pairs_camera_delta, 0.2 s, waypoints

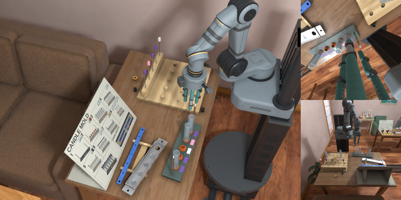R 183 10 1616, 0 63 78, 15 -77 62, 43. Base. Camera 1498, -1 -62 -78

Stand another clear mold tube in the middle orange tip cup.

position x=+4 y=-24 z=+19 rotation rx=+0.3 ry=-0.5 rz=-0.1 | base forward=+0 left=+1 turn_left=+0.0
